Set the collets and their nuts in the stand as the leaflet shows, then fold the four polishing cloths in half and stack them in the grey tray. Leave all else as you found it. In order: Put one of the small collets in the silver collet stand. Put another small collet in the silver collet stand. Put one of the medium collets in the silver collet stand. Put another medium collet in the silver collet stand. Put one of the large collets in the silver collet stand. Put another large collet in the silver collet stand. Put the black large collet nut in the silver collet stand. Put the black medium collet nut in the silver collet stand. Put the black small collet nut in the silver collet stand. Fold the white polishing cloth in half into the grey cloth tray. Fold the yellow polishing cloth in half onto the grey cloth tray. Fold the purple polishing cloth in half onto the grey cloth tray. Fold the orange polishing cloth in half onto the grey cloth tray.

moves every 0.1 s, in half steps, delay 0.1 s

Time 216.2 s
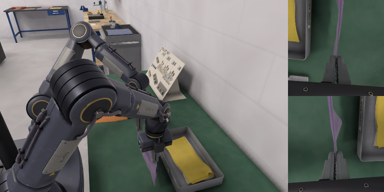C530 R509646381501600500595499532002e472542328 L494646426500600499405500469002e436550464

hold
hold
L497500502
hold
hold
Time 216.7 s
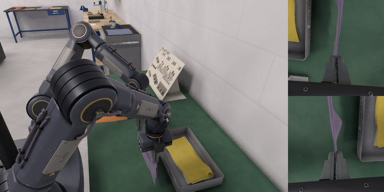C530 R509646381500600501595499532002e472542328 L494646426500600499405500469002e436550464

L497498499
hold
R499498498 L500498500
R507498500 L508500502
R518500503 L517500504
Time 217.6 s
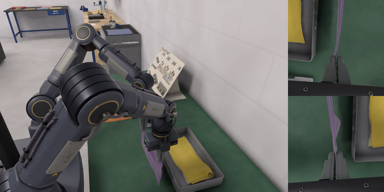C530 R517647382500600500595500532002e477545330 L501647428500600499405499469002e441554463

R546502509500500500500 L546502509
R544502510 L546502509
R544504510 L544502510
R544504510 L544504510
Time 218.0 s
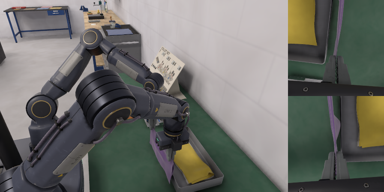C530 R527648385499600500595500532002e483550333 L512647430500600500405500468002e448559462

R544508510 L543510508e532532498
R541514509 L541516509e532534498
R539522508 L538522511e530534495
R536528508 L537526510e529534493
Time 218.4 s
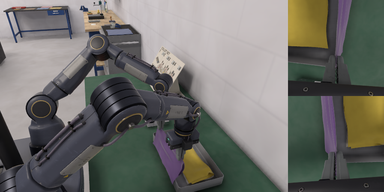C530 R535650386499600500595500532002e486554336 L520650432500600500405500468002e453563462

R534528509 L534528509e529534493
R535528511 L534528512e529536493
R535530511 L534528512
R534530509 L535528511
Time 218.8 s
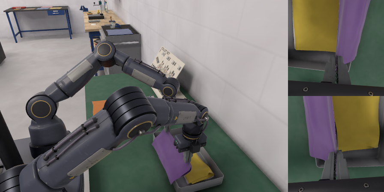C530 R544657389499600500595500532002e493564341 L529657434500600500405500468002e460572460

R533530507 L534528509
R531532508 L531530508
R530534509 L530534509
R529534508 L529536508
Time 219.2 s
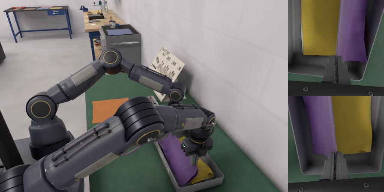C530 R551664391499600500595501532002e497573345 L536663436500600500405500468002e465580457

R529536508 L529536508
R528536506 L527536509
R529534508 L527532509
R531530508 L530530509
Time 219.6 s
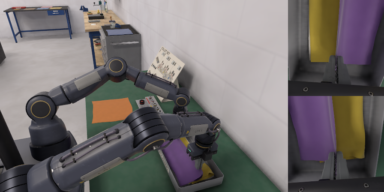C530 R558671393499600500595501532002e501583349 L542671438500600500405500468002e470589454

R531526508 L533524510
R529518508 L530520509
R522512505 L522512508
R515508505 L515508505
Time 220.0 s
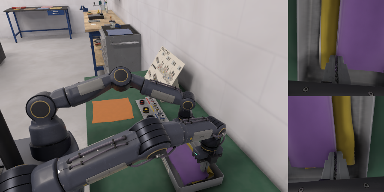C530 R565677395499600501595500532002e503594353 L549676440500600500405500468002e474597449

R507504503
L500500500
hold
hold
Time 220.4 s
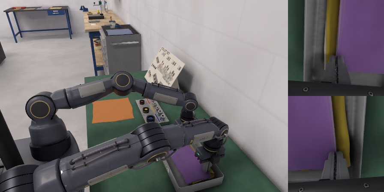C530 R566678396500600500595500532002e503597354 L551677441500600500405500468002e475599448

R498498497498500501521 L497498499500500500523
hold
hold
R497498499
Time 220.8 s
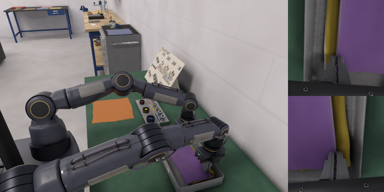C530 R566678395499600500595501532002e503598355 L551677441500600500405500468004e475599448

hold
hold
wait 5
R496498498
hold
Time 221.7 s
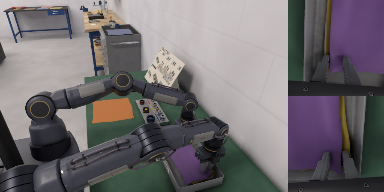C530 R566678396499600500595501532023e503598355 L551677441500600500405500468025e475599448

R496498498
R494498499
hold
hold
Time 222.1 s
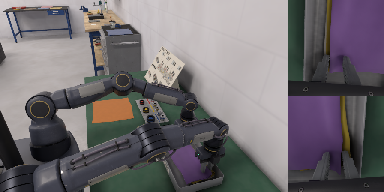C530 R566678395499600500595501532023e503597355 L551677441500600500405500468025e475599448

R496480498 L497482499
R496458498502498499500 L496460498
R494434499 L493438497
R487426499501500497500 L486428500
